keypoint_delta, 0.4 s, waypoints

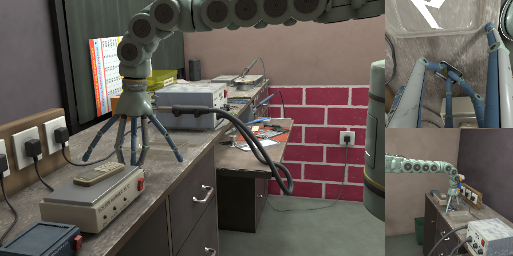R -167 345 952, -10 99 -4, 13 -3 -99, 16, tips 0 -19 192, 122 -40 179, 2 2 190, -12 17 192, -122 -40 179. Camera 361, -1 25 97, 100 5 0

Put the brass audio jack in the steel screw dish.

R500501500499500509501499492t500494500i501499499m504505500r497504499l499499499
